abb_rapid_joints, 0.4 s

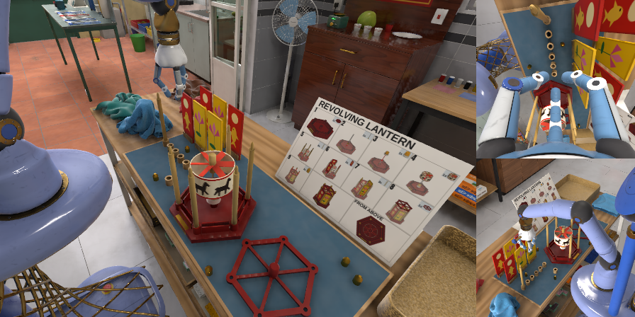R joints -43 23 -35 100 15 62 39, 490 119 1061, -1 1 -100, 81 -59 -1, 25, tips 0 -21 147, 17 10 146, -18 10 147. Torso joints 577. Base. Camera 187 -594 1396, 49 61 -62, 80 -60 4
MoveAbsJ [-42.9,22.9,-35.2,100.1,15.2,62.0,38.7], vmax, fine, tool0;
g_MoveTo 24.7;
Set_thumb [0.0,-20.6,146.8];
Set_index [17.2,10.1,146.1];
Set_middle [-17.8,10.1,146.6];
Set_torso [576.9];
Set_base [0.0,0.0,0.0];

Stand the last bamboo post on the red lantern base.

MoveAbsJ [-50.2,25.6,-31.7,96.9,15.4,62.0,48.7], vmax, fine, tool0;
g_MoveTo 24.8;
Set_index [16.5,9.5,146.1];
Set_middle [-17.6,10.3,146.5];
Set_base [0.0,0.2,0.0];
